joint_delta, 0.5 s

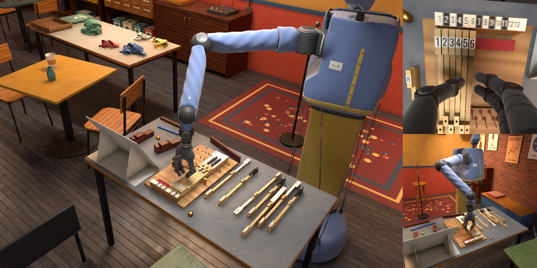R joints 91 62 -124 86 -56 0 -143, 721 -633 78, 4 -3 -100, -22 -98 2, 19, tips 0 -22 176, 15 20 178, -15 20 178. Torso joints 861. Base. Camera 1999 87 1293, -75 -37 -55, -45 89 2

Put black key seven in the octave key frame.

R542515518545444493522501t500501500i500500500m500500500 B500500500
